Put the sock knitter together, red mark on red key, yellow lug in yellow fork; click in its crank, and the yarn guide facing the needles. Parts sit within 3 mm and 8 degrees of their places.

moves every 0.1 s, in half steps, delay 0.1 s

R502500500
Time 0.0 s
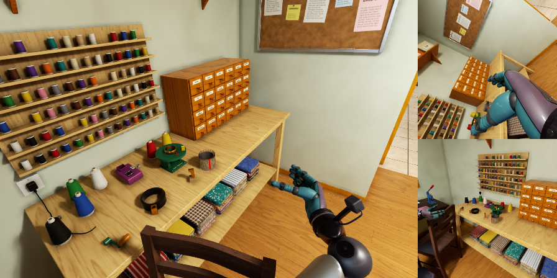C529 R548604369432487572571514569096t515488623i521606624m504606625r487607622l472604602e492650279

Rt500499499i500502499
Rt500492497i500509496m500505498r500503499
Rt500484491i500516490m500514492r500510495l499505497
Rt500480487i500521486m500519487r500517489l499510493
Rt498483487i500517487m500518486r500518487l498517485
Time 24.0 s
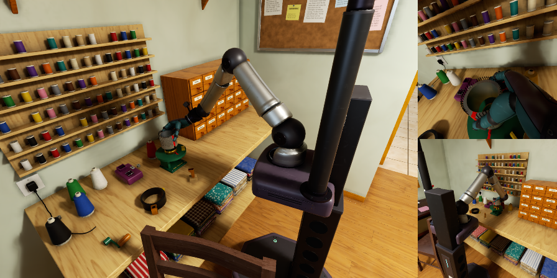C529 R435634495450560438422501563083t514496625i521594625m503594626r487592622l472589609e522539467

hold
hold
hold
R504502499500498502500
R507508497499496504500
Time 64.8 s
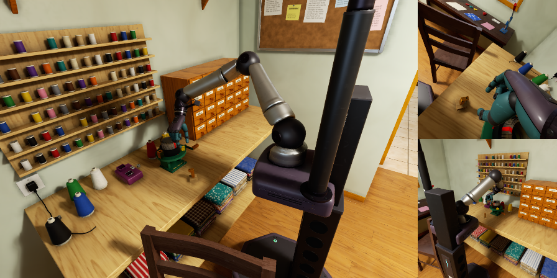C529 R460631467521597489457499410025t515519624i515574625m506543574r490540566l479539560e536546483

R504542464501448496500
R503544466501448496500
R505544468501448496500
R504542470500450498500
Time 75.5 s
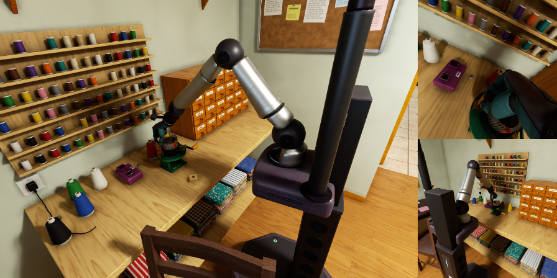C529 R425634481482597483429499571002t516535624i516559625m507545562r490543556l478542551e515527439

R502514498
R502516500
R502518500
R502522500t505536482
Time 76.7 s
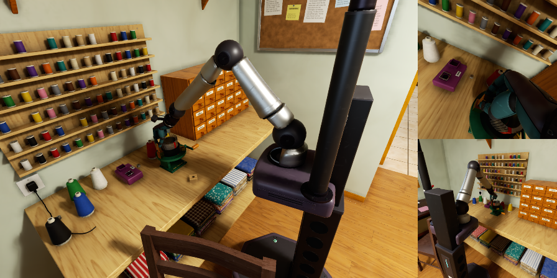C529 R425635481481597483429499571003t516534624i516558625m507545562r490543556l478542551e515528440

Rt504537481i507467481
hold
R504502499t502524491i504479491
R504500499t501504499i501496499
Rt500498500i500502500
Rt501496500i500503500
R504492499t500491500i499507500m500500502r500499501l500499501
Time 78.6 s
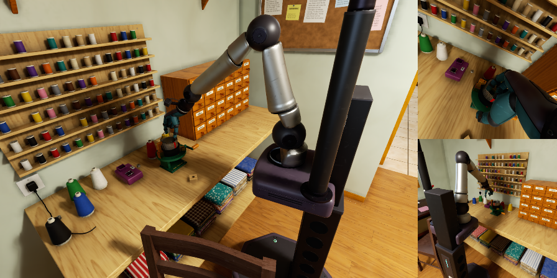C529 R448613466482597483429499571033t515514625i515580625m507544574r490540566l479539559e541512423

hold
R504498499
hold
hold
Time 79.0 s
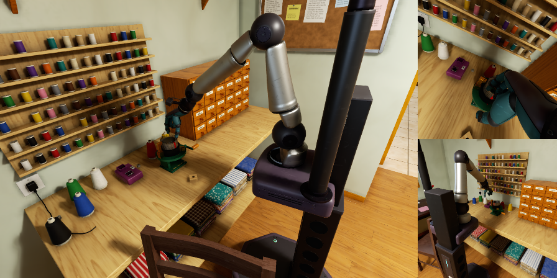C529 R449612465482597483429500571033t515514625i515580625m507544574r490540566l479539559e542511423

hold
hold
hold
hold
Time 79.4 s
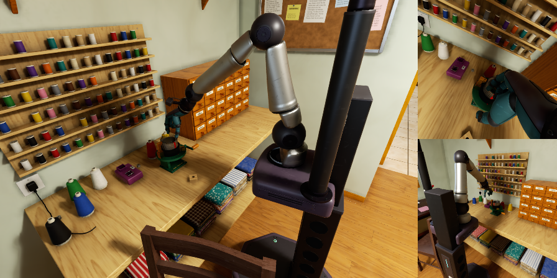C529 R449612465482597483429500571033t515514625i515580625m507544574r490540566l479539559e542511423

hold
hold
hold
hold
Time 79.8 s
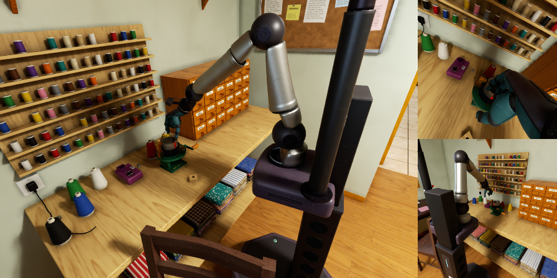C529 R449612465482597483429500571033t515514625i515580625m507544574r490540566l479539559e542511423

done
